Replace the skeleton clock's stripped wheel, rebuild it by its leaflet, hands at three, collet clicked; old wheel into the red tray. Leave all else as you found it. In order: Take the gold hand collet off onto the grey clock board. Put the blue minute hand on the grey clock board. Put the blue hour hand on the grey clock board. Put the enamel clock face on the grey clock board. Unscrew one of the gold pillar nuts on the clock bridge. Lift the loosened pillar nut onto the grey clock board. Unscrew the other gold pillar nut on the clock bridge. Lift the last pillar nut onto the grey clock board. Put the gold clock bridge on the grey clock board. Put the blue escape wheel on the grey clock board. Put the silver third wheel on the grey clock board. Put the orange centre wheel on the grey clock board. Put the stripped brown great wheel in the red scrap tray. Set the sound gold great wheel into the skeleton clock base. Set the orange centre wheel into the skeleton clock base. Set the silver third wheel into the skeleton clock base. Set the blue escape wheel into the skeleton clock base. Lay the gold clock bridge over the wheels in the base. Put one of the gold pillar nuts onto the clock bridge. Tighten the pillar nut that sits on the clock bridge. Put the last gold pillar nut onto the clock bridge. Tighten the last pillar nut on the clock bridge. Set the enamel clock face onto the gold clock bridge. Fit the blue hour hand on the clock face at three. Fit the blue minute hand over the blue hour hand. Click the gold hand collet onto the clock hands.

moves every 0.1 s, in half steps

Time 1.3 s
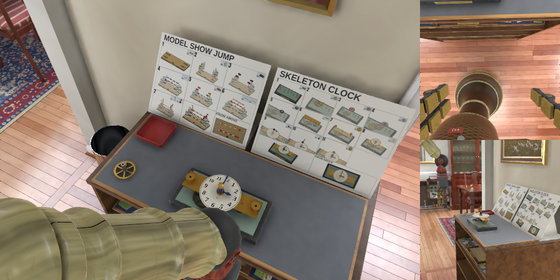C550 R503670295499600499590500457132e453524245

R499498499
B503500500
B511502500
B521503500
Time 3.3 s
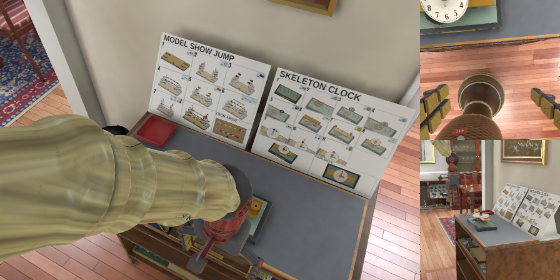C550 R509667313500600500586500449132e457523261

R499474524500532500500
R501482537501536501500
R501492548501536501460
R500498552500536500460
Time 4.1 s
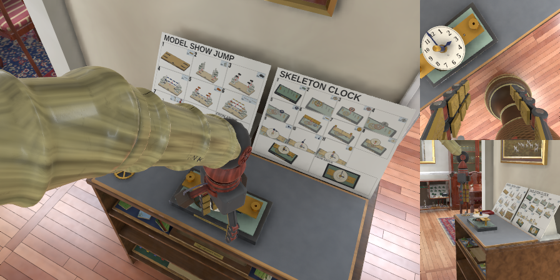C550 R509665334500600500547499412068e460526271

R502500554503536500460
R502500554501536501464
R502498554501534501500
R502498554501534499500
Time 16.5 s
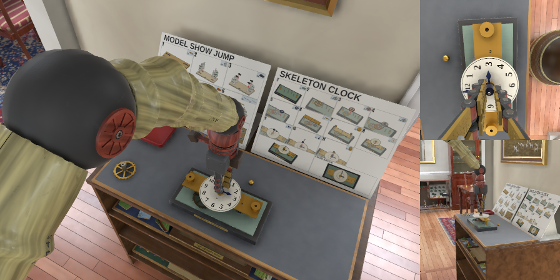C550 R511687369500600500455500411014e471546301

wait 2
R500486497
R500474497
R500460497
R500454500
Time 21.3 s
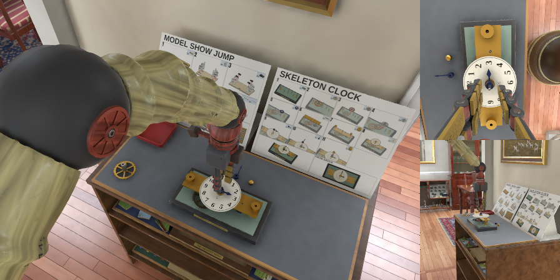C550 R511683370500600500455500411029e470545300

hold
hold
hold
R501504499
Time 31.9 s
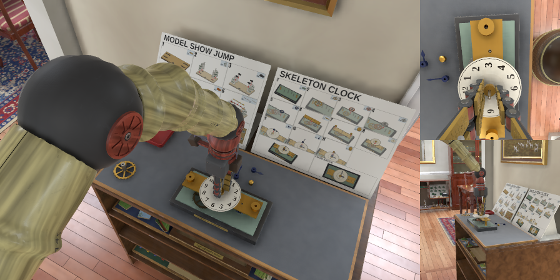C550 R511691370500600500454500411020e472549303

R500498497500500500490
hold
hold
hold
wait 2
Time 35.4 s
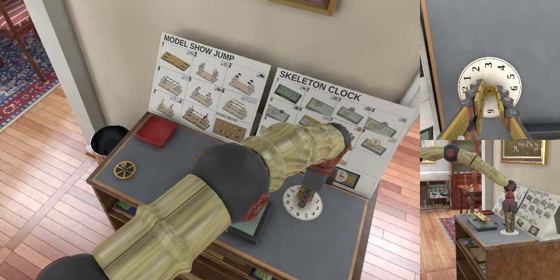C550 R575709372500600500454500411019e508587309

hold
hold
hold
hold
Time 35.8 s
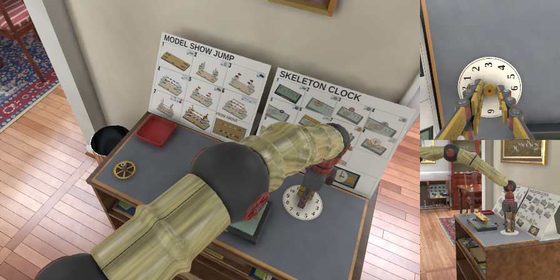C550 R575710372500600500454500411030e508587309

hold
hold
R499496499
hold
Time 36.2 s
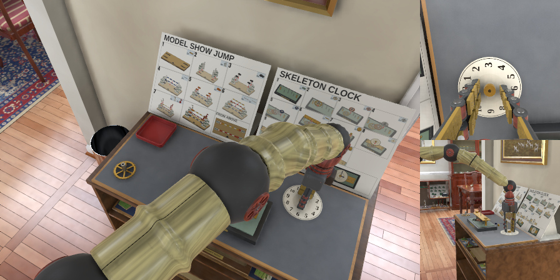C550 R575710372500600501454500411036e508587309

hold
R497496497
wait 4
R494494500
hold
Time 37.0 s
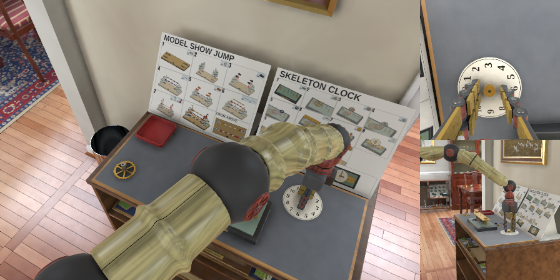C550 R575710372500600500454500411036e508587309

hold
R497496497
hold
R497494497500500500504
R496484499
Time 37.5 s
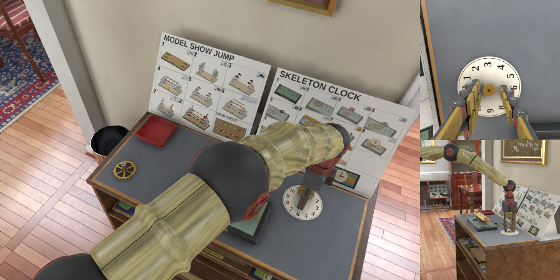C550 R574709372500600500454500411035e508586309

R496470499500506500500
R491448497500526500500
R484430493500550500500
R464418486500570500500
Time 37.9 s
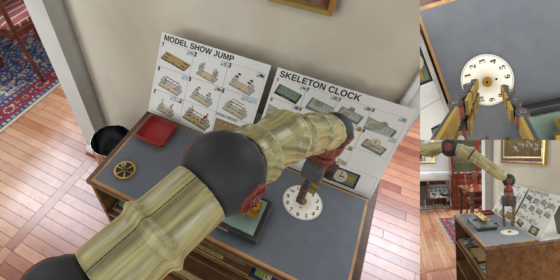C550 R572698371500600500433501426040e506579307

R443418476501580501500
R424432473501582501500
R411448466499578501500
R405460463497576503500
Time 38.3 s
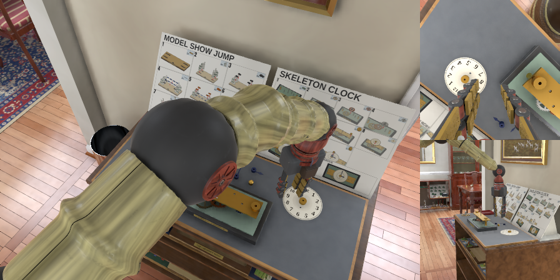C550 R556685365501600501403501477040e495560301

R407464465500574503500
R413468467500568503500
R421476470500562503500
R441496478500556503500
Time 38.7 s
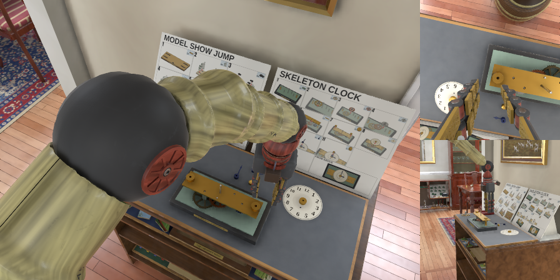C550 R538679358501600501404500526039e483547295

R463518484499550501500
R484528493499532501500
R494524497499516501500
R499510499
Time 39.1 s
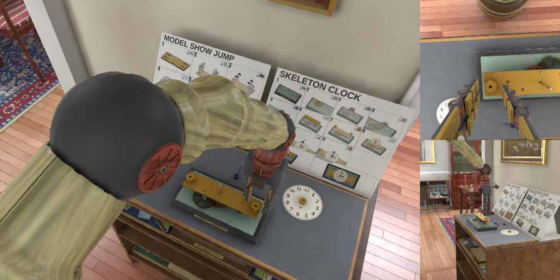C550 R535685357500600500411500546040e482548295

hold
hold
R497496497
R499498499
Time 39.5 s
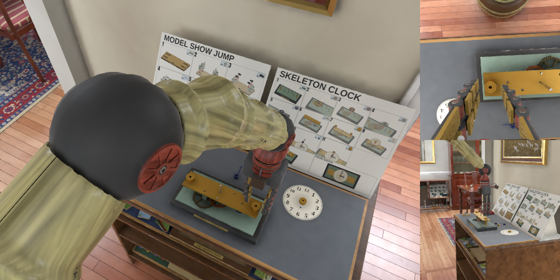C550 R535685357500600500411500546040e482548295

hold
R500498500
R500498500
hold
hold
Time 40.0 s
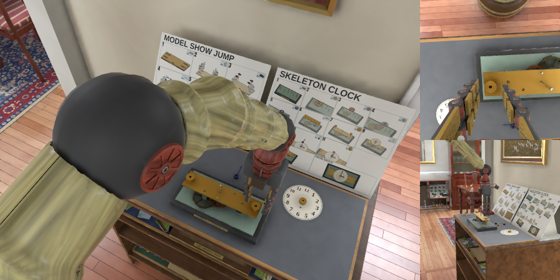C550 R535685357500600500411500546040e483548296

R499504499
R499512499
R497522500
R497526500
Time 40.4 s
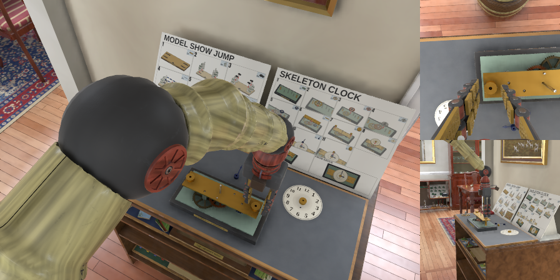C550 R535687357500600500411500546040e483550297

R499522499
R499512499
hold
hold
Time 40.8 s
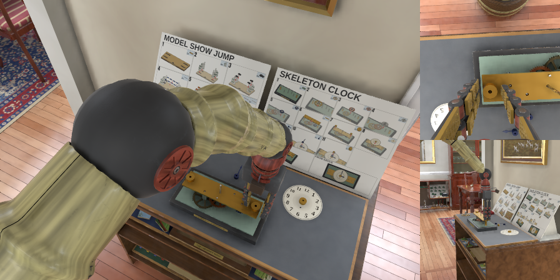C550 R535692358500600500411500546040e484552298

R497496497501500501477
hold
R499498499500500500500
hold
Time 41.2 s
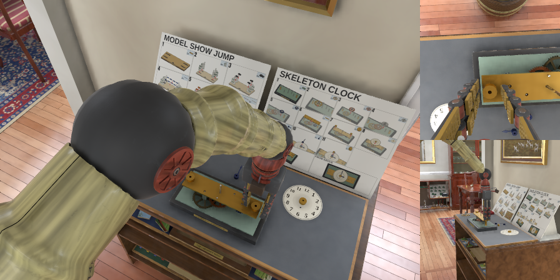C550 R535692358500600500411500546037e484552298

R499496499
hold
hold
hold
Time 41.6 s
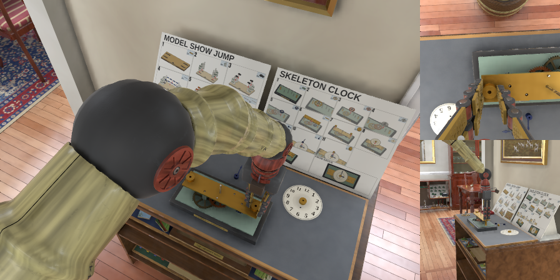C550 R535692358500600500411500546024e484552298

hold
R500496497500500500490
hold
hold
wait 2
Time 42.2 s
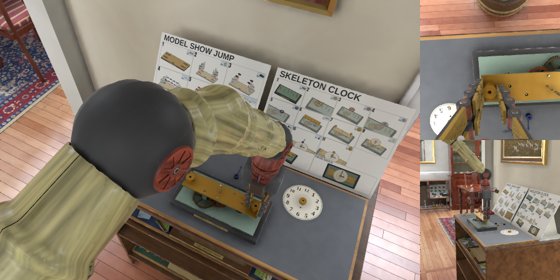C550 R535692358500600500411500546023e484552298

hold
hold
R500496497500450500504
R500494497499400499500
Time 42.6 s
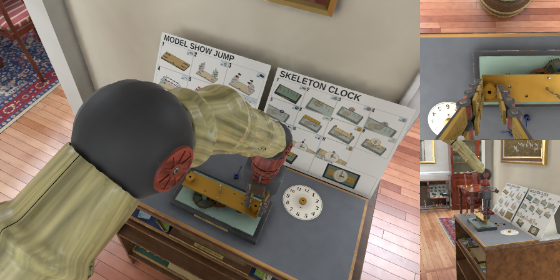C550 R535692358500600500406500533023e485552298

R500494497500382497500
R500496497500380497500
R500496497500380497500
R501494499499380499500
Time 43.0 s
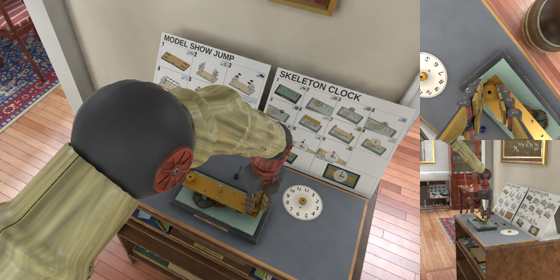C550 R535692358500600500415500448024e484552298

R500494500499380499500
R500494500500380497500
R500494500500380497500
R500496500501380499500
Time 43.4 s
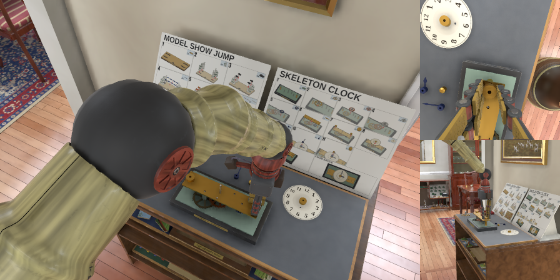C550 R535692357500600500488500401024e484552298

R500494500501380499500
R500494500500380497500
R499494501500380497500
R497494500499380499500
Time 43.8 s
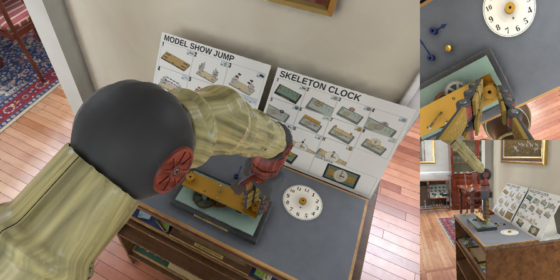C550 R535692357500600500570500429024e484552298

R497496500499380499500
R497496500499380499500
R497496500499380499500
R497496500500380497500
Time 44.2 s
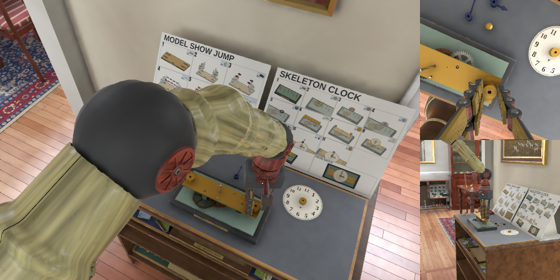C550 R535692358500600500599500510024e485552298

R496496499501380499500
R496496499501380499500
R497496497499380499500
R497496497499382499500
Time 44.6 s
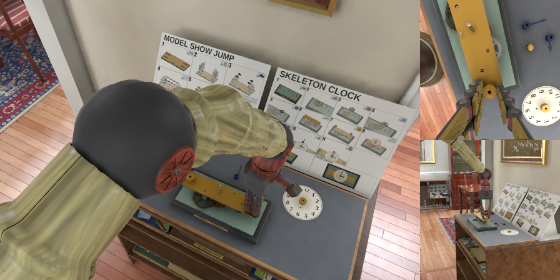C550 R535692358500600500563500578024e485552298

R497496497500382497500
R497496497500380497510
R497496497499380499500
R497496497500396500500
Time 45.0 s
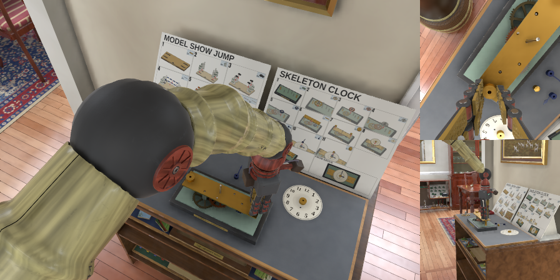C550 R535692358500600500468500595024e484552298

R498496496500480500500
R500496497500570500500
R500496500500612500500
R499496501501618501500
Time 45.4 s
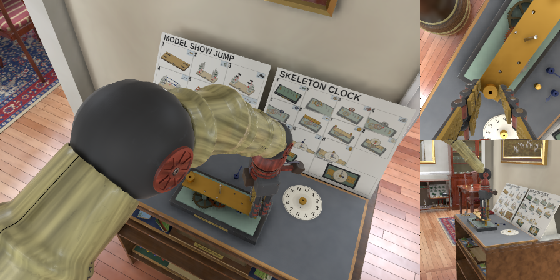C550 R535692357500600500495500600034e484552298

R499496499501620501500
R498496496500620500500
R499496499500620500500
R497496500501620501500
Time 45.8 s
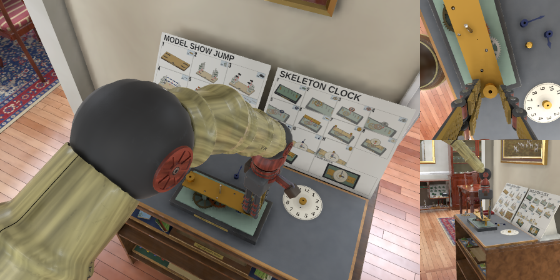C550 R535692357500600500575500567034e484551298

R499498499501620501500
R500498497501620501500
R499496499501620501500
R499496499500618500500
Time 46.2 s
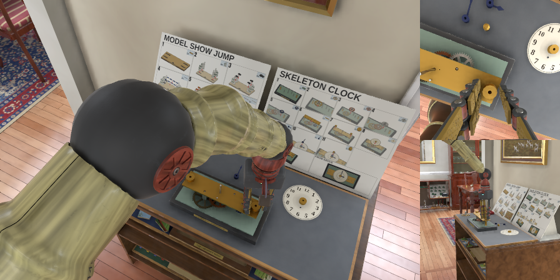C550 R535692358500600501599500483034e484551297

R499496499499618501500
R499496499501620501500
R499496499501620501500
R497496497501620501500
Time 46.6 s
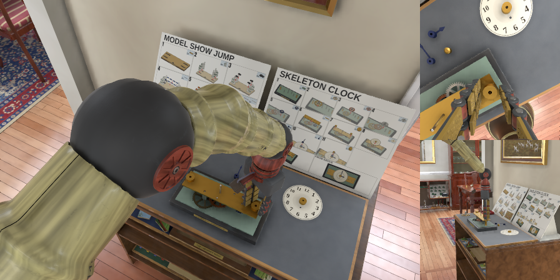C550 R535692358500600500549500413034e484551298

R499496499501620501500
R499496499501620501500
R499498499501620501500
R499498499500618500500
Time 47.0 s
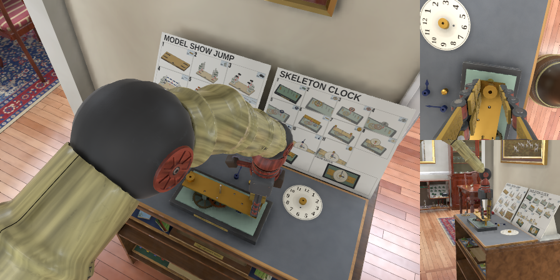C550 R535692358500600500472500404034e484551298

R499496499500618500500
R499496499501620501486
R497496497501620501500
R497496497501620501500
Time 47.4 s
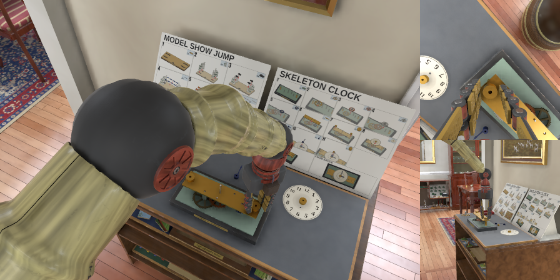C550 R535692357500600500404500472033e484551298

R499496499501620501500
R499496499500612500500
R499496499500570500500
R499496499500524500493
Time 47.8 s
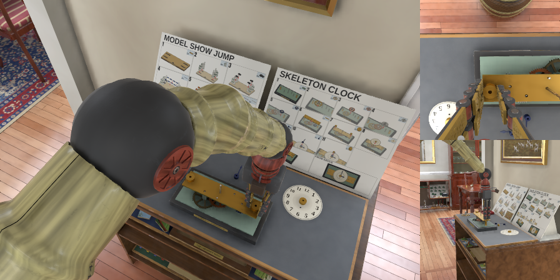C550 R535692358500600500411500545024e484551298

hold
R499496499500500500504
hold
R499496499500492500500
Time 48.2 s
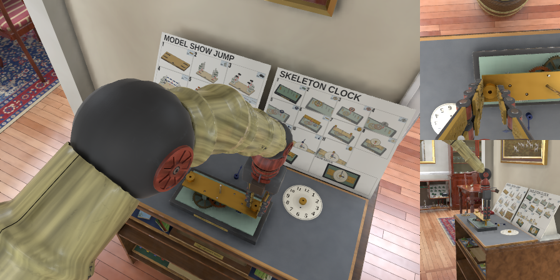C550 R535692358500600500411500546024e484551298

R499496499500450500500
R499496499500406500500
R499496499499384499500
R499496499500380497500
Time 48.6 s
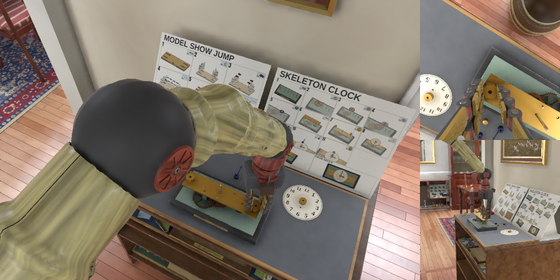C550 R535692358500600500402500478024e485551298

R499496499500380497500
R499496499500380497500
R499496499499380499500
R499496499499380499500
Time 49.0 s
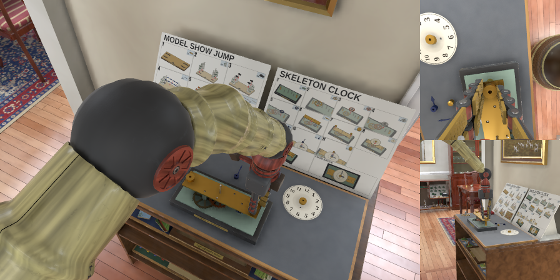C550 R535692358500600500446500416024e484551298

R499496499500380500500
R499496499500380500500
R499496499500380497500
R499496499500380497500
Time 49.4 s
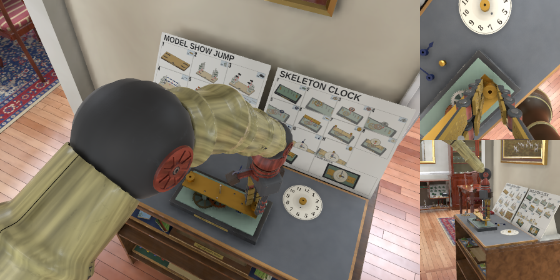C550 R535692358500600500533500405024e484551298

R499496499499380499500
R499496499499382499500
R499496499499382499500
R499496499499380499500
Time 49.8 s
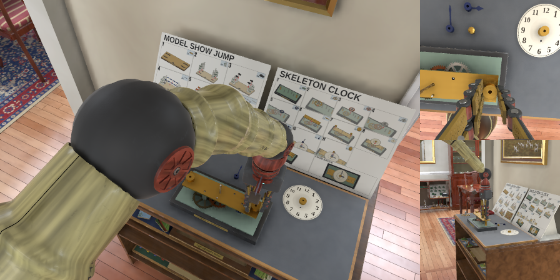C550 R535692358499600500597501476024e485551298

R499496499500380497500
R499496499500380497500
R499496499500380497500
R499496499500380497500
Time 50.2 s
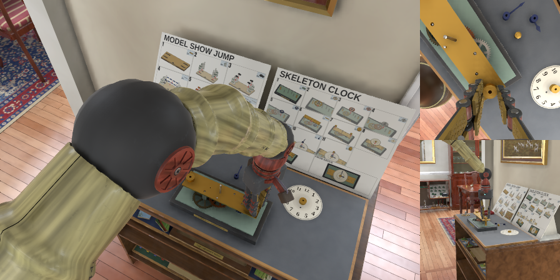C550 R535692358499600500579501561024e485551298

R499496499500380497500
R499496499500380497500
R499496499500380497500
R499496499500380497510
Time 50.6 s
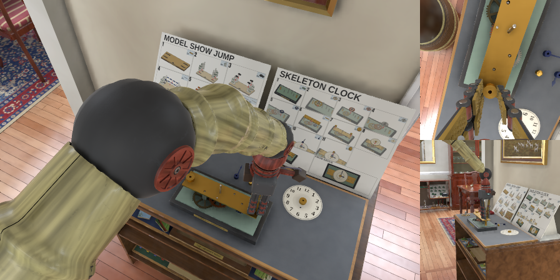C550 R535692358499600500501500600024e485551298

R499496499501380499500
R499496499501396499500
R499496499501480499500
R497498497500570500500
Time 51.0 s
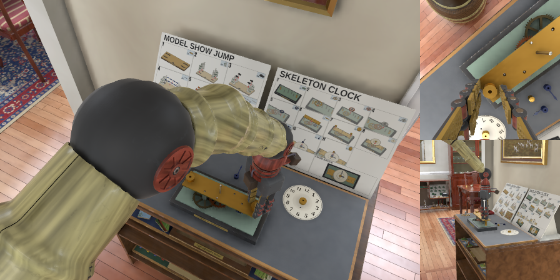C550 R535691358500600500462500593034e484551298

R497498497500612500500
R499496499500620500500
R499496499501620501500
R499496499501620501500
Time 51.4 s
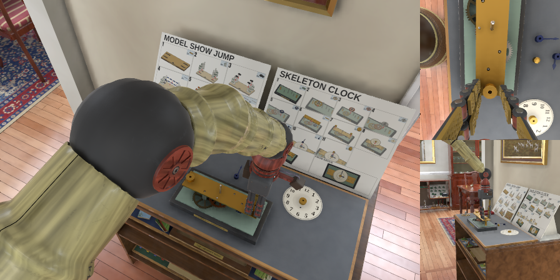C550 R535692358500600500548500587034e484551298

R499496499501620501500
R499496499500620500500
R499498499500620500500
R499498499501620501500
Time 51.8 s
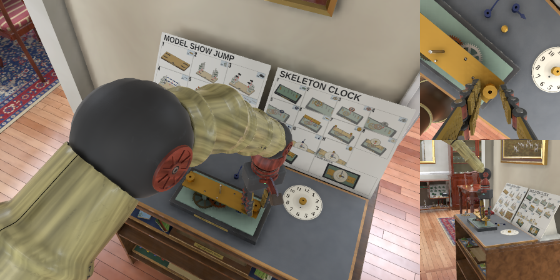C550 R535692358500600500599500516034e484551298

R499496499501618501500
R499496499501618501500
R499496499501620501500
R499496499501620501500
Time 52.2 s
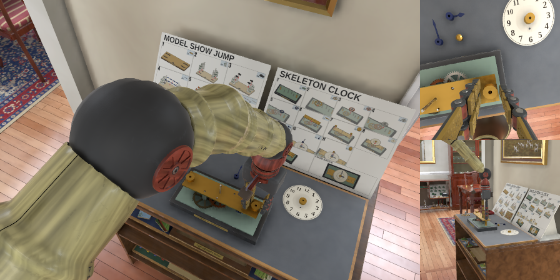C550 R535692358500600501575500433034e484551298

R499496499500620503500
R499496499500620503500
R500498497500620500500
R499496499500620500500
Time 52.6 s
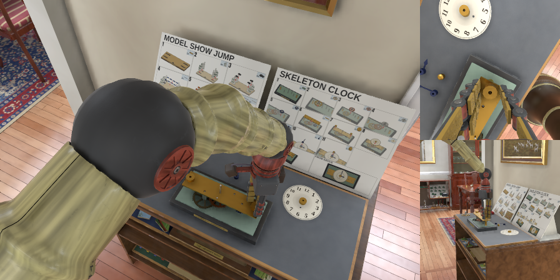C550 R535692358500600500494500400034e484551298

R497496497501618501500
R499496499501618501500
R499498499501620501500
R499496499500620500485
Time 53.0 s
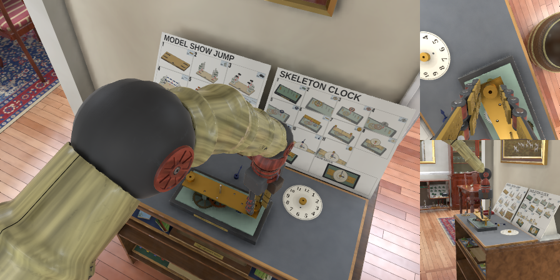C550 R535692358500600500419500442034e485551298

R497496497500620500500
R499496499501620501500
R499496499501620501500
R499496499500610500500
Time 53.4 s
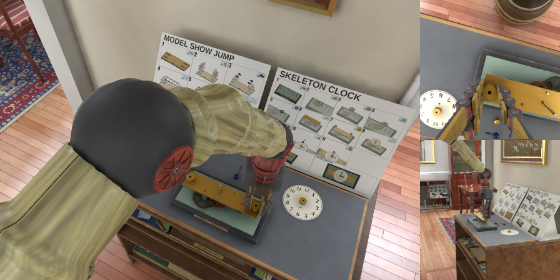C550 R535692357499600500404499527024e485551298

R500496500500570500500
hold
R500496500501504499493
R500496500501500499504
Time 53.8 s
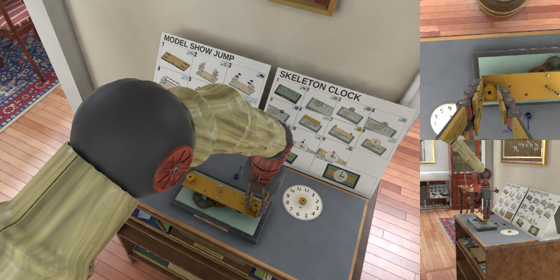C550 R535692357500600500411500546024e484551298

hold
hold
hold
hold
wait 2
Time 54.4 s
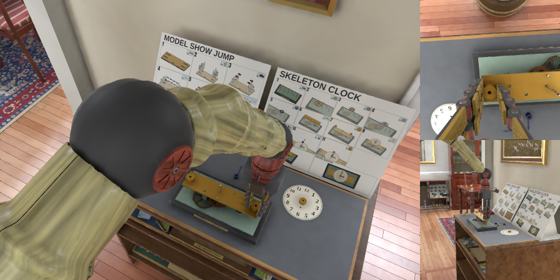C550 R535692358500600500412500547024e484551298

R501496499500448500500
R501496499500398497500
R500496500500380497500
R500496500500380497500
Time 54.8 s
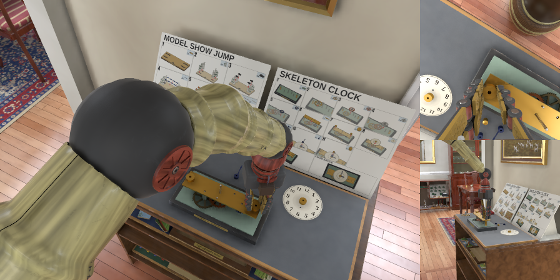C550 R535692357500600500400500490024e484551298

R500496500501378499500
R500496500501378499500
R500496500500378497500
R500496500500378497500
